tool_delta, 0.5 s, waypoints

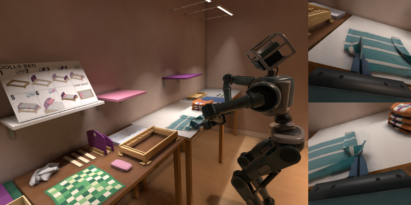R 455 550 1497, -70 39 60, 65 0 76, 4. L 303 548 1296, -77 38 52, 56 0 83, 4. Base. Camera 1362, -2 25 97, 100 7 0

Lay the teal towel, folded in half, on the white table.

R503502491500492500536 L504499491500492500534 B500500500
